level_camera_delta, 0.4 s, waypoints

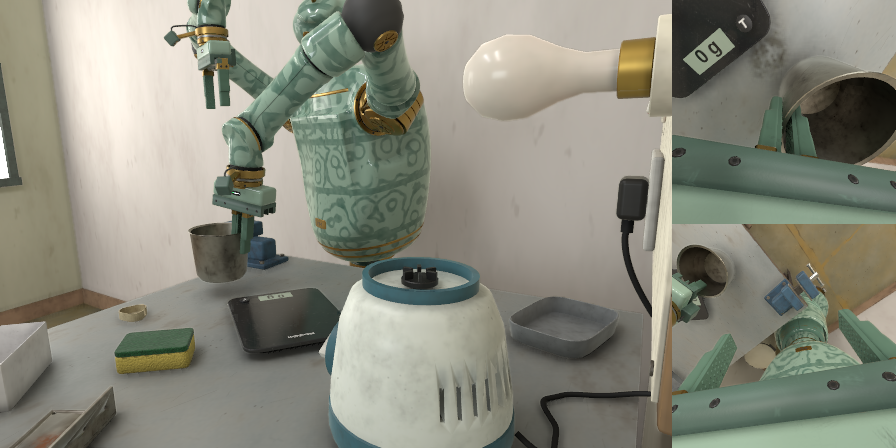R -262 -66 1070, 0 100 0, -48 0 88, 110. L -185 212 859, -14 99 9, -88 -16 45, 6. Camera 313, -1 20 98, 100 3 0

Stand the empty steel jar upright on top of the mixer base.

R500500500500500500500 L586429385500448499494
